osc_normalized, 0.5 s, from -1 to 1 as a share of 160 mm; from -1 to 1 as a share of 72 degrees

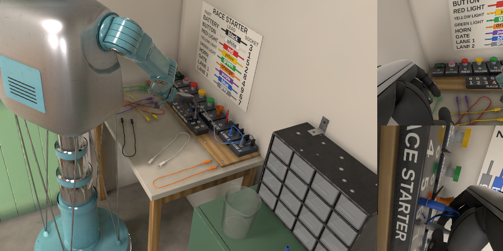R 491 -305 65, -18 -83 -53, 97 -25 7, 0, tips 17 35 106, 18 56 108, 6 45 63. L 382 113 297, -4 -50 -86, -100 8 -1, 12, tips 17 -28 107, 17 -66 108, 6 -44 74. Base. Camera -804 -879 994, 74 35 -58, 48 -87 9

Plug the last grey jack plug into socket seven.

[-0.011, -0.005, -0.055, 0.000, 0.000, 0.000, 0.99, -0.001, 0.026, -0.018, -0.001, -0.019, -0.018, 0.000, 0.000, 0.000, 0.000, 0.000, 0.000, 0.000, 0.000, 0.000, 0.74, 0.000, 0.000, 0.000, 0.000, 0.000, 0.000, 0.000, 0.000, 0.000, 0.000, 0.000, 0.000]
